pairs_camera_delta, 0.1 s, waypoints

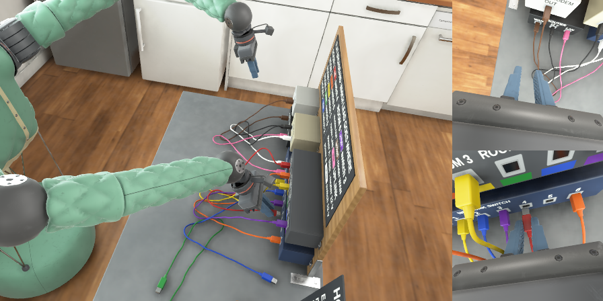R 128 176 1019, 58 63 51, -16 71 -69, 14. L 104 -280 1230, 31 70 64, -16 71 -69, 22. Camera 902, 8 -69 -72

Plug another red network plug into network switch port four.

R: position x=+0 y=+1 z=+0 rotation rx=-0.1 ry=+0.5 rz=+0.7 grip=-14 | L: position x=+0 y=+0 z=+1 rotation rx=-0.2 ry=-0.4 rz=-0.2
